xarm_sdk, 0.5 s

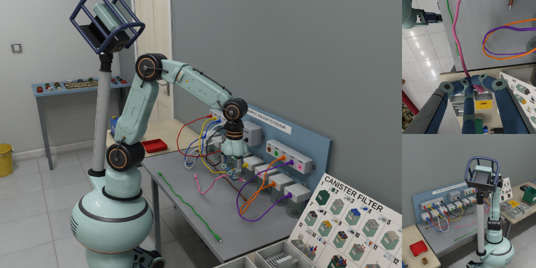R 262 -335 259, -3 -6 -100, 76 -64 1, 0, tips 0 -1 146, 9 7 144, -7 4 148. Base. Camera -397 -1257 871, 46 81 -37, 87 -49 0
arm.set_servo_cartesian([261.6, -335.0, 259.2, 179.4, 3.7, 49.8])
arm.set_gripper_position(0)
arm.move_thumb(0.0, -0.8, 146.2)
arm.move_index(9.3, 6.6, 144.1)
arm.move_middle(-6.6, 4.0, 148.0)
base.move(0.0, 0.0, 0.0)

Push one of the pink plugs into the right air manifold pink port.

arm.set_servo_cartesian([319.4, -375.2, 289.8, 179.1, 5.8, 71.9])
arm.set_gripper_position(378)
arm.move_thumb(0.0, 38.2, 108.2)
arm.move_index(-30.6, -17.5, 97.1)
arm.move_middle(39.5, -22.9, 85.9)
